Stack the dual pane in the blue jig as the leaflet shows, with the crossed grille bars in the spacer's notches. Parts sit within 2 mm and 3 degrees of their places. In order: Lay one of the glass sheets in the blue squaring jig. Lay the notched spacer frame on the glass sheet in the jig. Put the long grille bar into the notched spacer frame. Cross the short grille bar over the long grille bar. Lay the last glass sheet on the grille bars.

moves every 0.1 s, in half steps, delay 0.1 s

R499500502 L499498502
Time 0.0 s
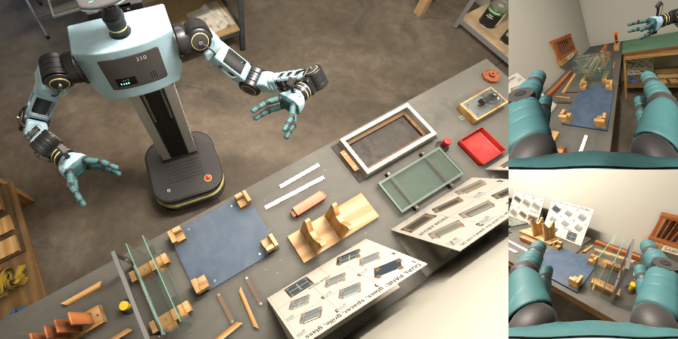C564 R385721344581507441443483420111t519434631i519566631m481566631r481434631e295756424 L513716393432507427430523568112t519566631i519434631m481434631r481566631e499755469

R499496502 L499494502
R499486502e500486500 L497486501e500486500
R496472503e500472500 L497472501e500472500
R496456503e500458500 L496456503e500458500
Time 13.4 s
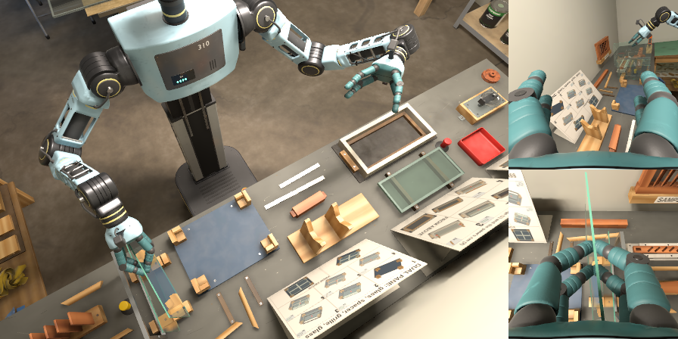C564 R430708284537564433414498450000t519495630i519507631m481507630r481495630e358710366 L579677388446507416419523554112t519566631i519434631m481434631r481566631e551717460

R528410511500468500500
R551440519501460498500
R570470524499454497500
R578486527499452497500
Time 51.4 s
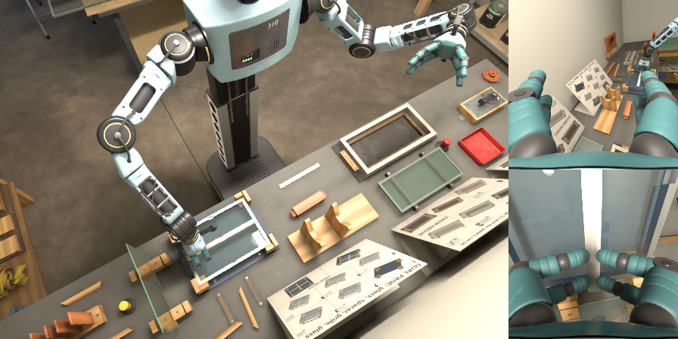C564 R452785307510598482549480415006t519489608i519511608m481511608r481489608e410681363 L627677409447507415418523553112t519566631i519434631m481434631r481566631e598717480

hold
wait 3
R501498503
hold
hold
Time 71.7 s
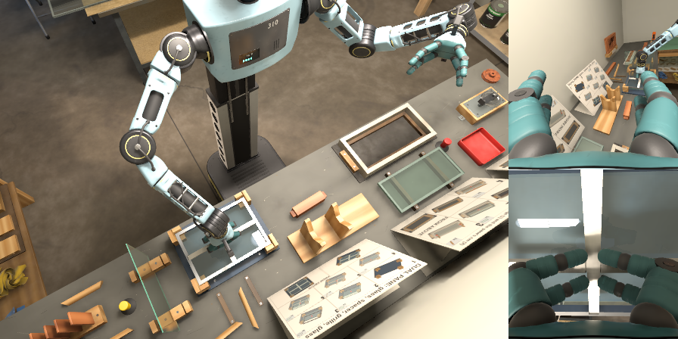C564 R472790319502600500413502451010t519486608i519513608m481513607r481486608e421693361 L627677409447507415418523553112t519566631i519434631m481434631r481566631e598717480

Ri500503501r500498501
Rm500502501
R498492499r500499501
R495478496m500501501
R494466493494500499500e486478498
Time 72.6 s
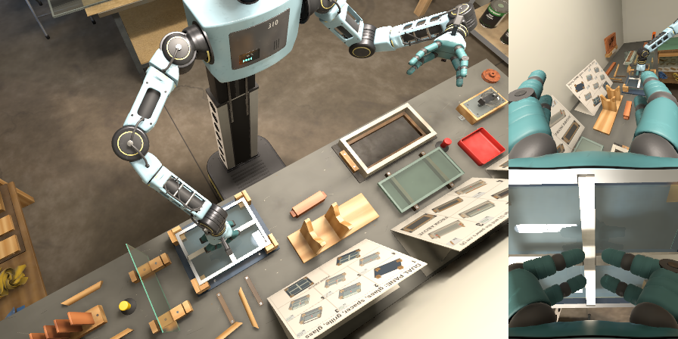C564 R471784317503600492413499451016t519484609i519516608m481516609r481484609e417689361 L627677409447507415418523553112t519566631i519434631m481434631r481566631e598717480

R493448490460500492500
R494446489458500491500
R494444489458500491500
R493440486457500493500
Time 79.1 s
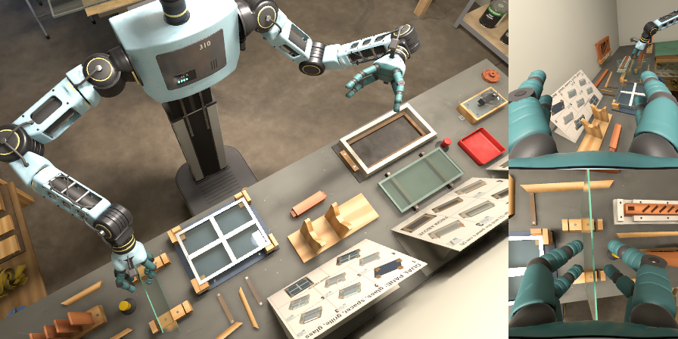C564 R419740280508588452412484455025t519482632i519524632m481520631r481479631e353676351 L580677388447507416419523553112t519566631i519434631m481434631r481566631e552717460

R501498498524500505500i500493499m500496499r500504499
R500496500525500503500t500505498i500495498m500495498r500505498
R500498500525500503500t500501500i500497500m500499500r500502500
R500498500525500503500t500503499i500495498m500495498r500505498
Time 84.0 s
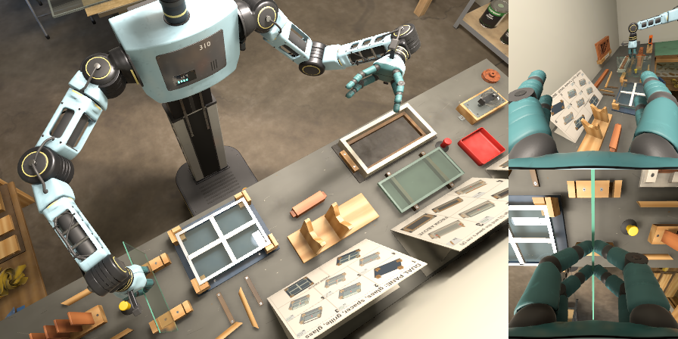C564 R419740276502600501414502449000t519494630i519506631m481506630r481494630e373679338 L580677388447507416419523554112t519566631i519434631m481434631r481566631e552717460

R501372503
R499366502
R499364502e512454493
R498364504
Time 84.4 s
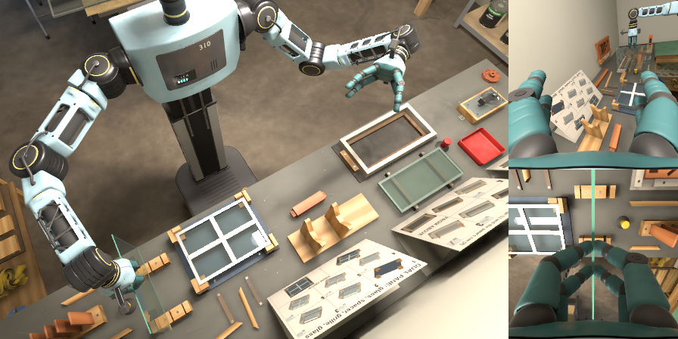C564 R419718276502600501414502450000t519494630i519506631m481506630r481494630e372673338 L580677388447507416419523553112t519566631i519434631m481434631r481566631e552717460

R502366505502498501500
R514378509500486500500
R527396513499474502500
R553428525499462502500
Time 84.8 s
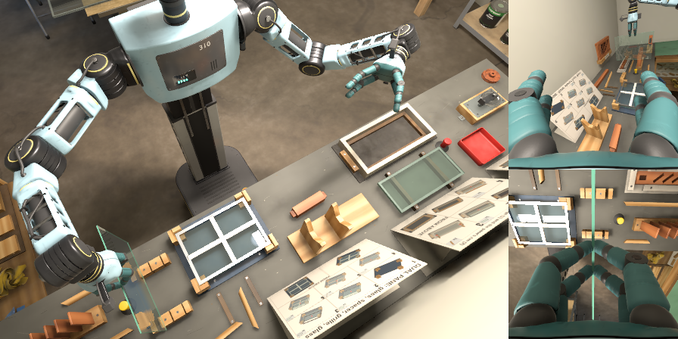C564 R421695277502600501416502446000t519494630i519506631m481506630r481494630e376665336 L580677388447507416419523553112t519566631i519434631m481434631r481566631e552717460

R575460533499458502500
R589482537500456500500e544478492
R592492539500454500500e545478493
R592494539500454500500e549484494
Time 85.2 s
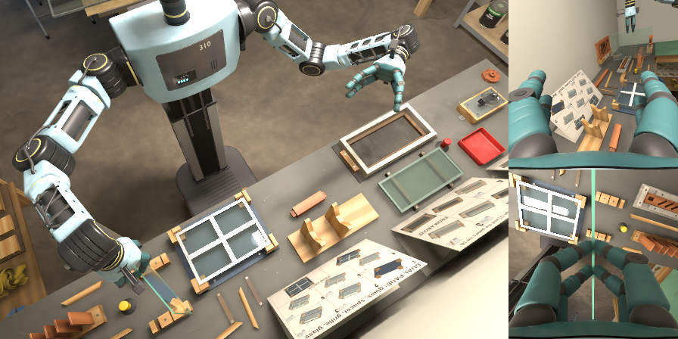C564 R434689281501600501433501426000t519494630i519506631m481506630r481494630e383661334 L580677388447507416419523553112t519566631i519434631m481434631r481566631e552717460

R591496540500454500500e556492493
R591498540499456497500e559496492
R591502538499456497500e562498494
R591508538498456499500t500528480i500458461e566500496
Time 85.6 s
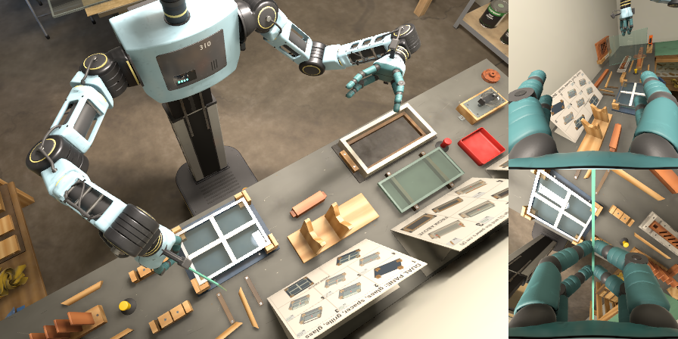C564 R451689288501600501457501410000t519494630i519506631m481506630r481494630e392659332 L580677388447507416419523553112t519566631i519434631m481434631r481566631e552717460

R588518539500454500500e567502498
R582530536500454500500e558508503
R577542534501454498500e556514502
R568556529499456497500e547522502
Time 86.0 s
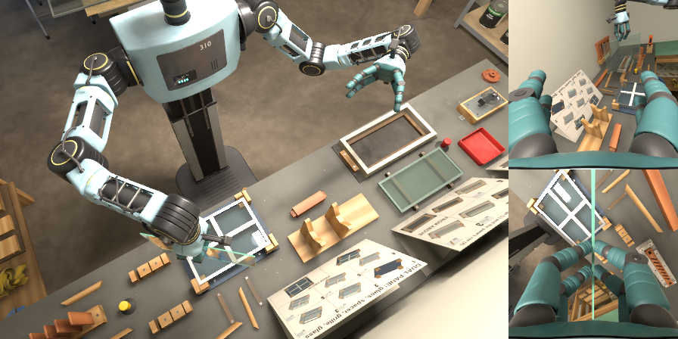C564 R468693294500600501485501401000t519494630i519506631m481506630r481494630e403660332 L580678388447507416419523553112t519566631i519434631m481434631r481566631e552717460

R558568527498456499500e539528503
R544578523498456499500e535534501
R535584519500454500500e525538503
R525590514501456498500e519540502
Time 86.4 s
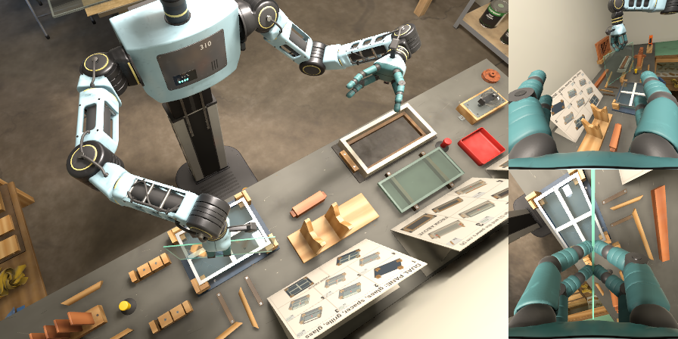C564 R479706298500600500513500401000t519494630i519506631m481506630r481494630e411664332 L580678388447507416419523553112t519566631i519434631m481434631r481566631e552717460

R517590510499456497500e513536501
R510586507498460499500
R505574504498464499500
R500558504498472499500
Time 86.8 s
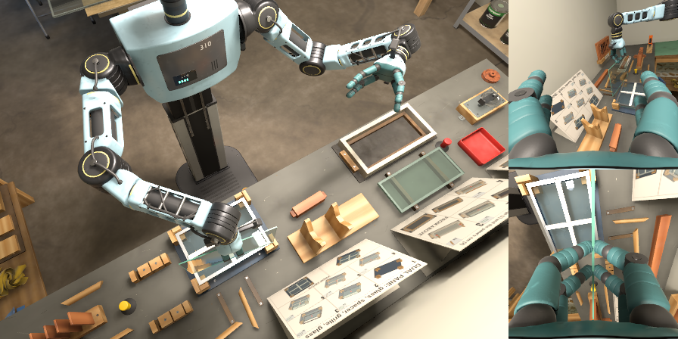C564 R483725299499600500541501409000t519494630i519506631m481506630r481494630e414673333 L580677388447507416419523553112t519566631i519434631m481434631r481566631e552717460

R496542503498478499500
R495524502
hold
R496498503
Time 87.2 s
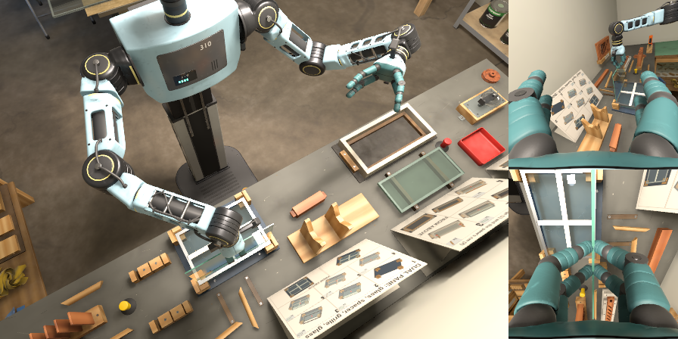C564 R483731299500600500550500413000t519494630i519506631m481506630r481494630e413675333 L580677388447507416419523553112t519566631i519434631m481434631r481566631e552717460

hold
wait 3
R495498502
R493498501
hold
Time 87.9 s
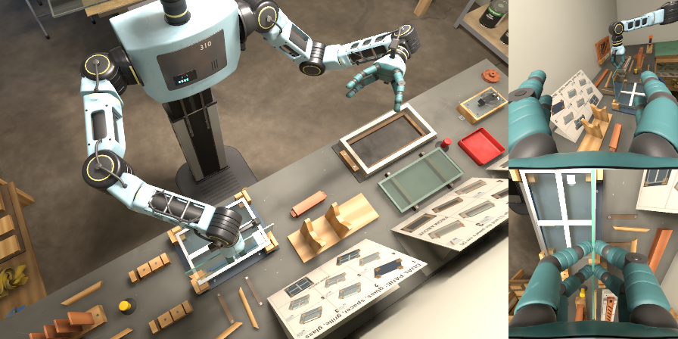C564 R483731300500600500550500413000t519494630i519506631m481506630r481494630e413676333 L580677388447507416419523553112t519566631i519434631m481434631r481566631e552717460

hold
hold
R494496513494498495500t500526483i500460464m500462468r500537469
R488500525485498491500t500522487i500464471m500466474r500533475
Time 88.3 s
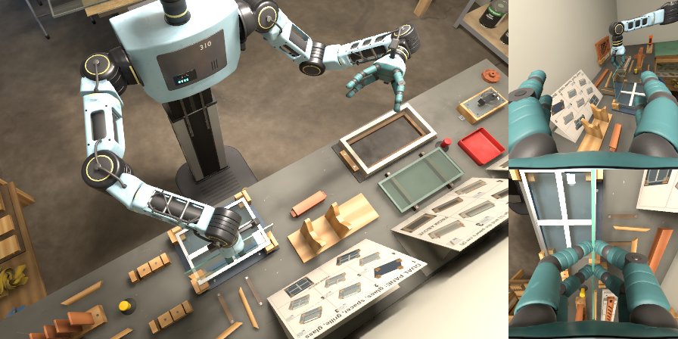C564 R483731299500600500550500413000t519494630i519506631m481506630r481494630e413676333 L580677388447507416419523553112t519566631i519434631m481434631r481566631e552717460

R479516535479498488500t500519489i500467475m500470478r500530479
R475530539477500487500t500518491i500469478m500472481r500527482
R472530540477500487500t500516492i500471480m500474483r500525484
R471522544478500485500t500515493i500473482m500475485r500524486
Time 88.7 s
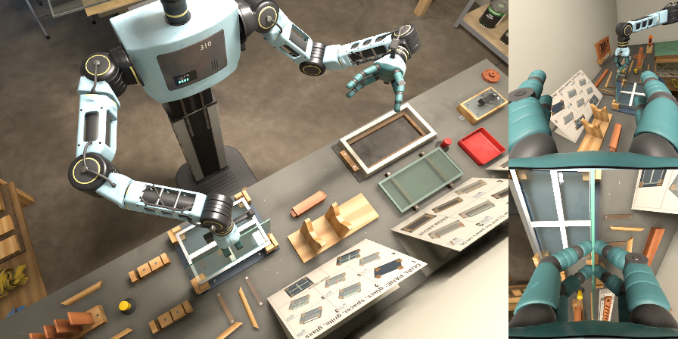C564 R481734304506599488550487415000t519493630i519506631m481506630r481493630e403677332 L580677388446507416419523554112t519566631i519434631m481434631r481566631e552717460

R462524562475500484500i500474483m500476486r500523486e427508506
R452532579471500482500t500514493i500475484m500477486r500522487e424514511
R444544591471500482500r500521487e426522516
R443558593471500482500i500476485m500478487r500521488e438532520
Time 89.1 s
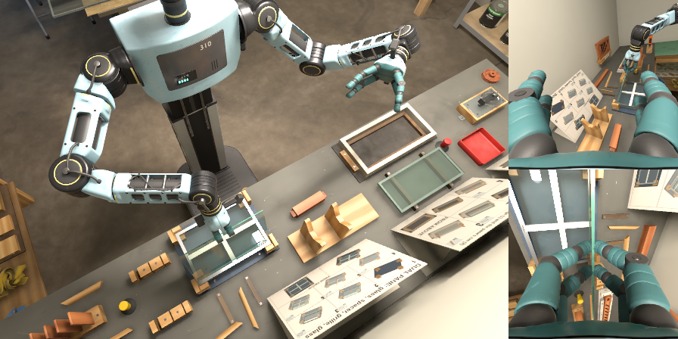C564 R475739314515595471548467419000t519493631i519506631m481506631r481493630e390680333 L580677388446507416419523554112t519566631i519434631m481434631r481566631e552717460

R446574587471502482500e452540522
R452584579471502482500t500514494m500479488
R458592571473500483500i500477486
R461596564472500485500
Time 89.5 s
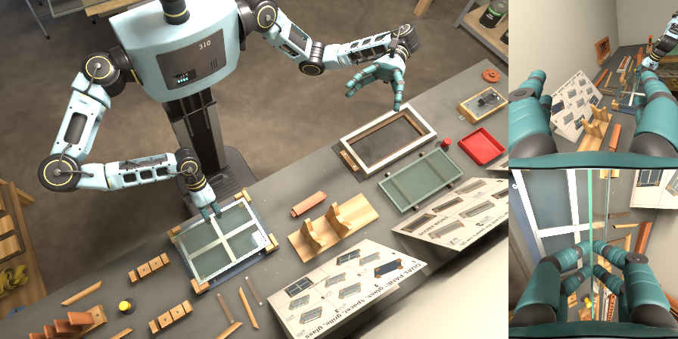C564 R466751329525585454542447426000t519492631i519505631m481505630r481492631e380687337 L580677388447507416419523554112t519566631i519434631m481434631r481566631e552717460

R467598553472500485500t500515493i500478487m500481489
R473594543474500486500e509564528
R481580531479500488500e514552522
R486562520483500490500i500480488m500482490e516540518
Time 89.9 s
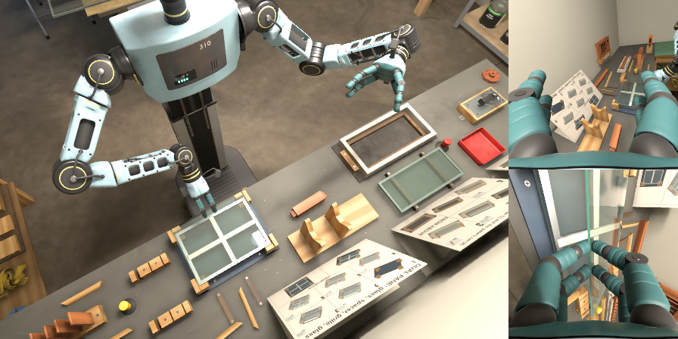C564 R461769339533573440536431437000t519491632i519505630m481505630r481491631e378699343 L580677388447507416419523554112t519566631i519434631m481434631r481566631e552717460

R490546511487500494500
R493534506489500495500
R496526505491500496500
R496522503493500497500t500512494i500485492m500487493r500519490
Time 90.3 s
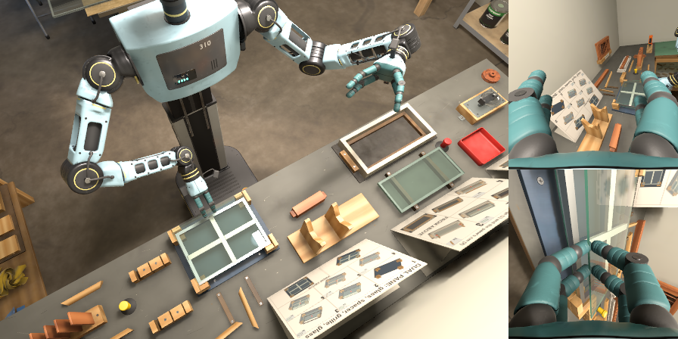C564 R459779342537563432531423445000t519491632i519505630m481504630r481490632e381706346 L580677388447507416419523553112t519566631i519434631m481434631r481566631e552717460

R497514501496500498500t500504498i500495498m500496498r500507497
R499508497t500499500i500501500m500501500r500499500
R500500496505500503500t500497500i500503500m500504500r500497500
R500498496512500508500t500500499i500501500m500501500r500500499
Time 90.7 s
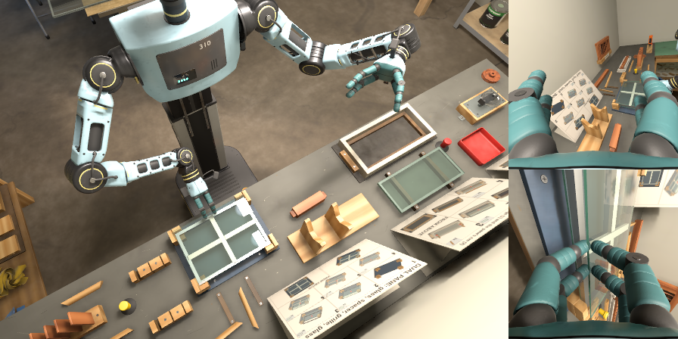C564 R459781342538561431530421447000t519489632i519505630m481505630r481488632e382708347 L580677388447507416419523553112t519566631i519434631m481434631r481566631e552717460

R501494494521500512500t500499499i500503500m500503500r500499499
R503494493529500518500t500496499i500507500m500506500r500496499
R504496491535500521500t500491499i500512501m500511501r500491499
R504498491538500522500t500495499i500508501m500508501r500495499e509466476
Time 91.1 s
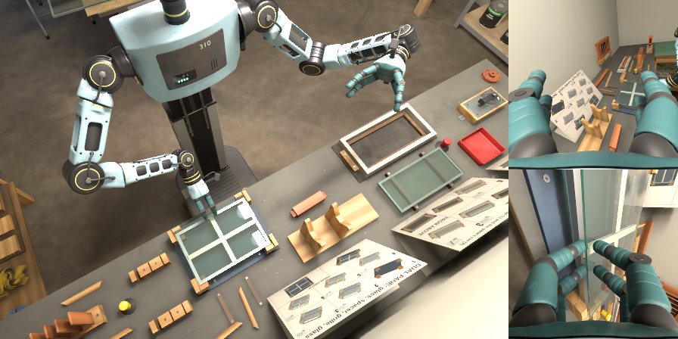C564 R460781341534571438535429439007t519485632i519509630m481508630r481484632e381705345 L580677388447507416419523553112t519566631i519434631m481434631r481566631e552717460

R504500491536500521500t500491499i500510501m500510501r500491498e514466475
R505498489535500521500t500493499i500508501m500509501r500493499
R504498491530500516500t500493498i500507500m500508500r500493498
R503500493525500514500t500495500i500507500m500507500r500495500
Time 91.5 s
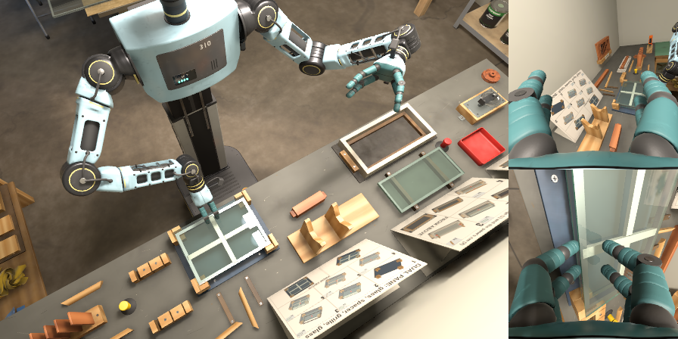C564 R461782339523587456543450425029t519475631i519520631m481520631r481475631e383699341 L580677388447507416419523553112t519566631i519434631m481434631r481566631e552717460

R503500493517500510500t500499501m500505500r500499501
R503500495515500509500t500499501i500506500m500506500r500499501
R503500493513500506500
R503500495513500506500
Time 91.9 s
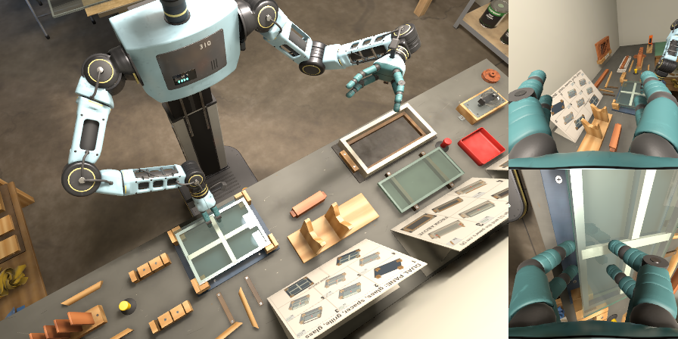C564 R461782338517593468546464419039t519471631i519527631m481527631r481471631e385697339 L580677388447507416419523553112t519566631i519434631m481434631r481566631e552717460

hold
R497500501
R494500508
R490500513
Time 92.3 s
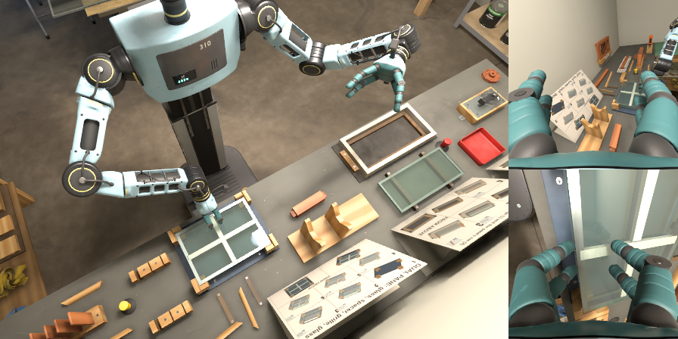C564 R462782337514595473547469417043t519470631i519530631m481530631r481470631e386696339 L580677388447507416419523553112t519566631i519434631m481434631r481566631e552717460

hold
R495500506
hold
hold
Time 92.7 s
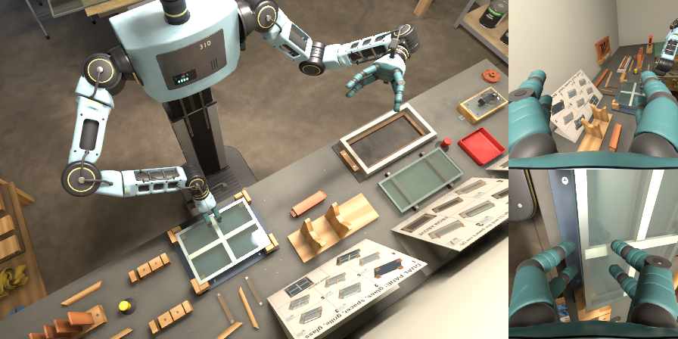C564 R461782339514595473547469417043t519470631i519530631m481530631r481470631e385696339 L580677388447507416419523553112t519566631i519434631m481434631r481566631e552717460

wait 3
R497500501
hold
hold
R497490501495500496500t500488500i500512500m500512500r500488500
R496480503489498490500t500487500i500513500m500513500r500487500
R493472506482498483500
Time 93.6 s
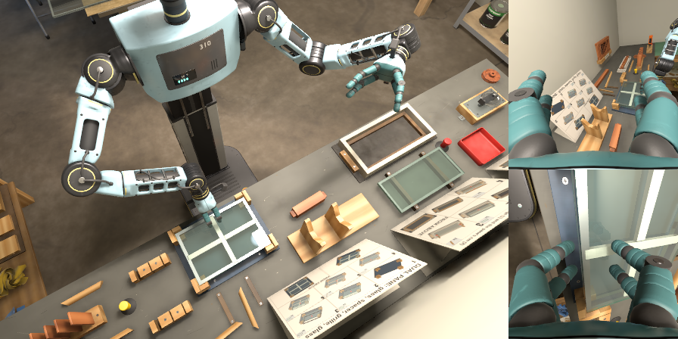C564 R461782339516595472547468418054t519464631i519535631m481535631r481465631e384696339 L580677388447507416419523553112t519566631i519434631m481434631r481566631e552717460

R492470507473498477500i500506500e467498509
R492468507469500472500e466502511
R495464506467500471500
R494460508465500475500
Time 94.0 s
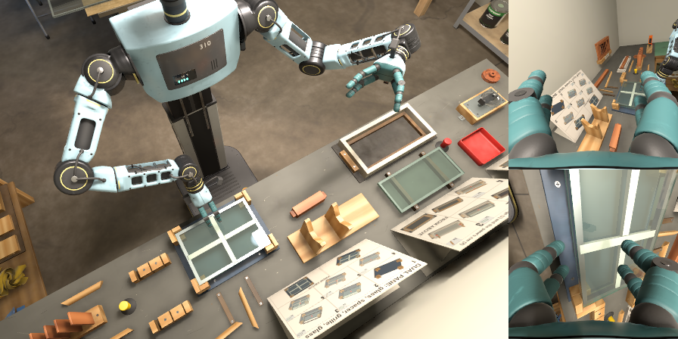C564 R460777339527587459543451424069t519457631i519542631m481542631r481458631e380696341 L580677388447507416419523554112t519566631i519434631m481434631r481566631e552717460

R494456508463500476500
R493452510460502481500
R496448509459504488500
R496452509463506494500
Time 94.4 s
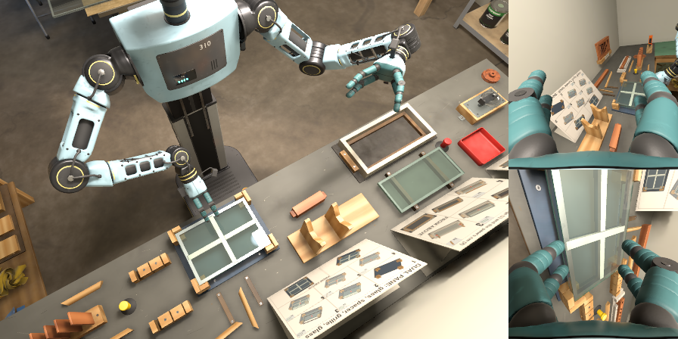C564 R460769340538572441534430437069t519457631i519543631m481543631r481457631e375698344 L580677388447507416419523554112t519566631i519434631m481434631r481566631e552717460

R497460507472508498500
R497474505483506499500e519508498
hold
hold
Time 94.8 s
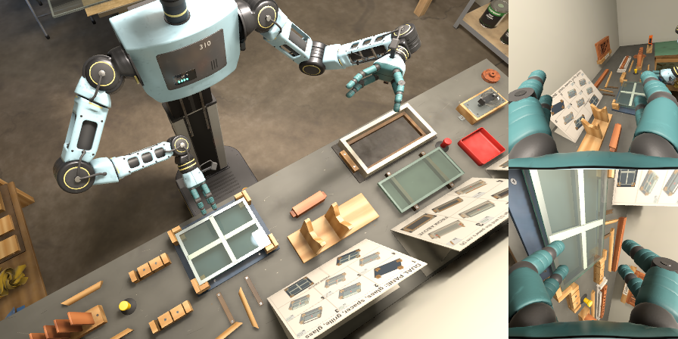C564 R460761341537558428530419450069t519457631i519543631m481543631r481457631e378701344 L580677388447507416419523553112t519566631i519434631m481434631r481566631e552717460

hold
hold
hold
hold
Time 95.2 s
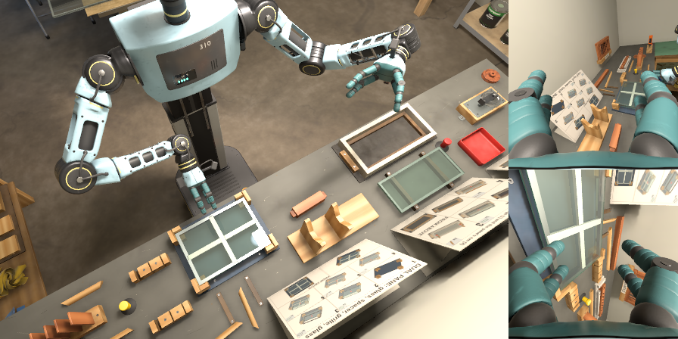C564 R460760341537558427530419450069t519457631i519543631m481543631r481457631e378701344 L580677388447507416419523553112t519566631i519434631m481434631r481566631e552717460

hold
hold
hold
hold
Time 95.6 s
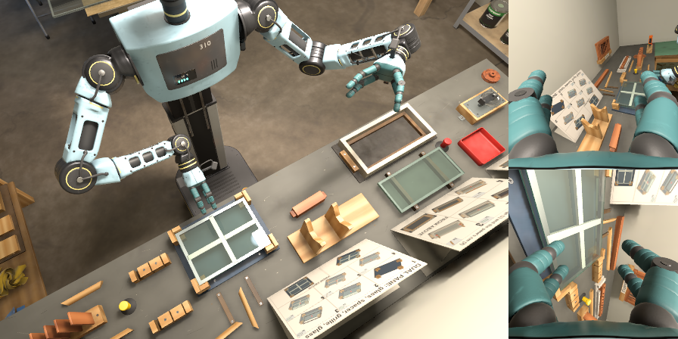C564 R460761341537558427530419450069t519457631i519543631m481543631r481457631e378701344 L580677388447507416419523553112t519566631i519434631m481434631r481566631e552717460

done
